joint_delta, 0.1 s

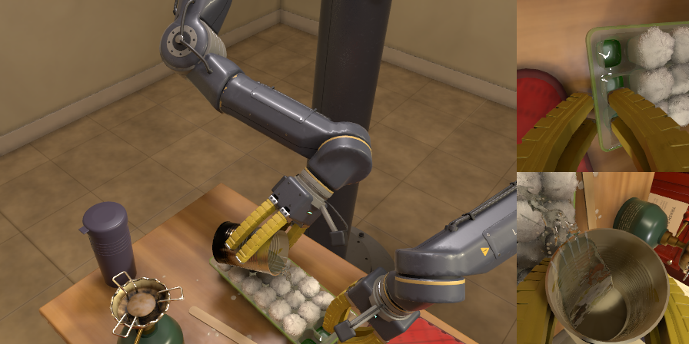R joints 45 -5 -95 78 49 -130 60, 540 84 111, 66 -35 -66, 66 -14 74, 70. L joints 29 40 -51 80 93 -73 28, 533 264 27, 3 -43 -90, -23 -88 41, 12. Camera 1011 404 781, -64 -41 -65, -55 84 1

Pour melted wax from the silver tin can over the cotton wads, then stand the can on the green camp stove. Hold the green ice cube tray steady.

R488535510547509462517490 L500500500500499500501498
